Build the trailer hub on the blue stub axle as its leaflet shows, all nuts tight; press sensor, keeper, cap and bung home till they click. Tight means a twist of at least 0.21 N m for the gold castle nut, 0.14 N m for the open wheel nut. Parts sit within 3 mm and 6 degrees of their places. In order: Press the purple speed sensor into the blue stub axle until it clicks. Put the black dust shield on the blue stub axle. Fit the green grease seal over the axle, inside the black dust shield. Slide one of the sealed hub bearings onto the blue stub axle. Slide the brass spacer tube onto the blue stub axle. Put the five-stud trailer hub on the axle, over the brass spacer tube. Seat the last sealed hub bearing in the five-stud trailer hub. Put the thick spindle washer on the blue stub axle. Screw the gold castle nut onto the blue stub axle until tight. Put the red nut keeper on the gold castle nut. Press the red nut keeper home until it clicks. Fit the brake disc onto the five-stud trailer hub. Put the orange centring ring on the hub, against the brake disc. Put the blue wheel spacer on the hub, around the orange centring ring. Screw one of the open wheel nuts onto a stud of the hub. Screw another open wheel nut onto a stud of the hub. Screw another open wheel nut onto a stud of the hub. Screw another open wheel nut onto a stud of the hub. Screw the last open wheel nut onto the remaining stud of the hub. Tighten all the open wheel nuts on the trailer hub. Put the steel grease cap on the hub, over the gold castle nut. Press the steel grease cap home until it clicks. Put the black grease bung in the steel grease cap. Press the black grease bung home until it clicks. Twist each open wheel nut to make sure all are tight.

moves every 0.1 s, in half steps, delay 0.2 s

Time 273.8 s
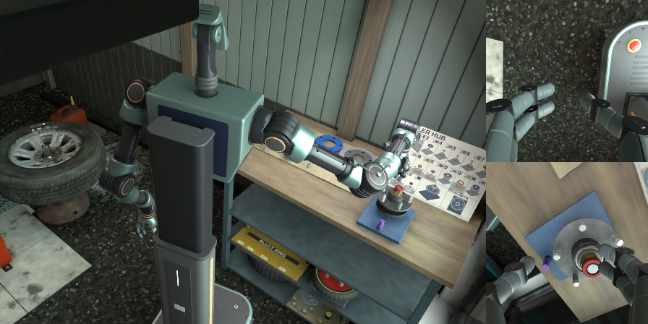C539 R661754547500600500588500548074t500454646i512544647m488545647e612706486 L412865557488599503588512455030t500524645i512477647m488477647e406742511

R478498503500428500500
R480496502500432500500
R484496501500442500500
R486498501500454500500
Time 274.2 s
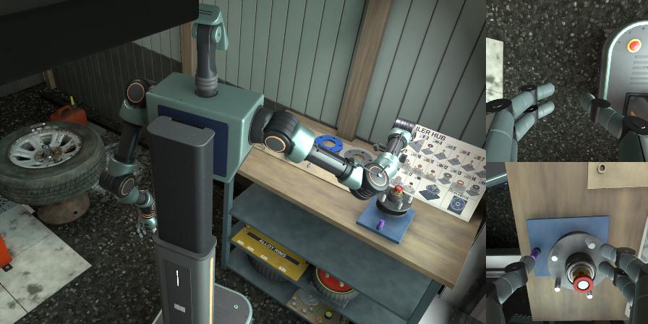C539 R657754548500600500552500585075t500453646i512546647m488546647e612705484 L412865557488599503588512455030t500524645i512477647m488477647e406742511

R490498502500472500500
hold
hold
hold
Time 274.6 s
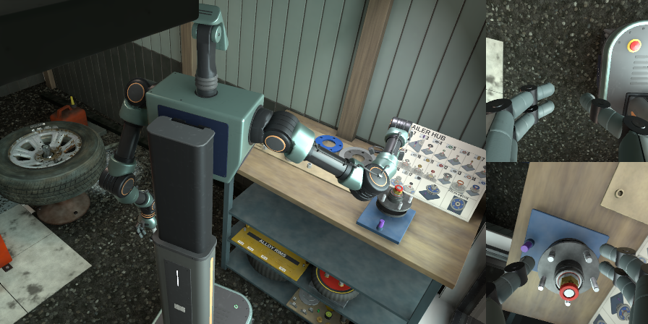C539 R655754549501600500521500598076t500453646i512546647m488546647e612705483 L412865557488599503588512455030t500524645i512477647m488477647e406742511

B500499503
B501494513
B503488528
B505482543
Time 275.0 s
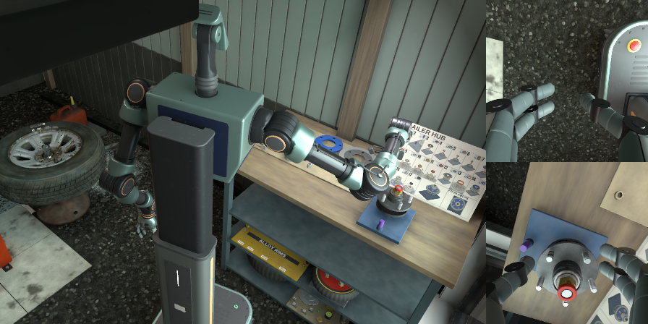C539 R655754550500600500520500598076t500453646i512546647m488546647e612705483 L412865556488599503589512455030t500524645i512477647m488477647e406742511

R504502499500500502500 B507477555
B508473565
B509469573
R500500500 B509469574
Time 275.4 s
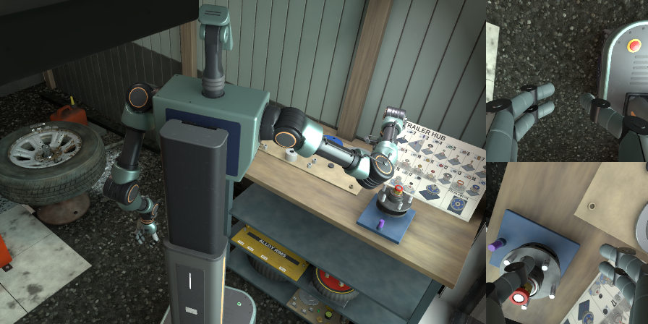C539 R655754572500600500507500600076t500453646i512546647m488546647e620705497 L414865546488599502594512468030t500524645i512477647m488477647e412742502

B509468576
B509471571
B508473565
B507478555
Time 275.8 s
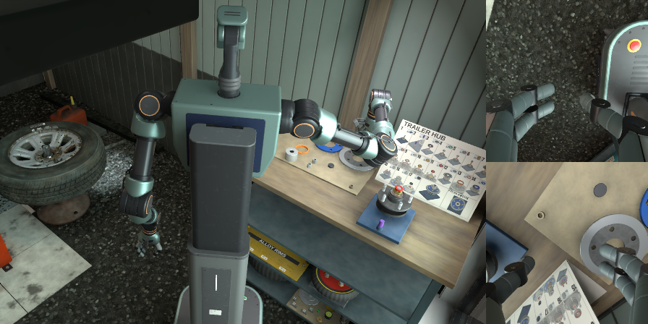C539 R649754608500600500485500599076t500453646i512546647m488546647e631705527 L419865530488599499599512489030t500524645i512477647m488477647e427742487

B505482544
B503488531
B501494515
hold
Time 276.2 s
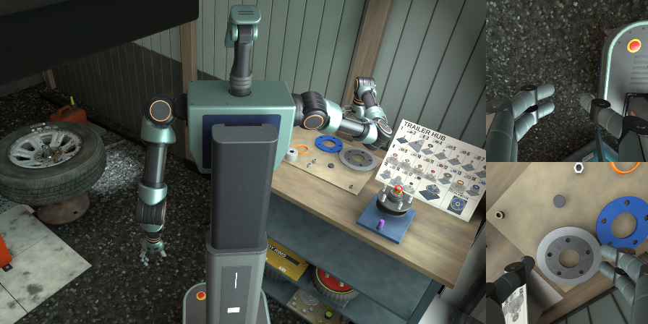C539 R640754632500600500470500595076t500453646i512546647m488546647e635705552 L425865520488599497599512504030t500524645i512477647m488477647e441742478

hold
hold
hold
hold
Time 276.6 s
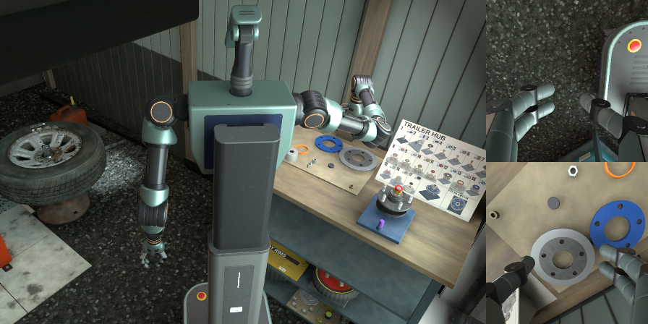C539 R639754634500600500468500595076t500453646i512546647m488546647e636705555 L425865519488599497599512506030t500524645i512477647m488477647e443742477

R503508497500482500500
R505518493500460500500
R508526488500444500500 L498500498
R510530488500438500500
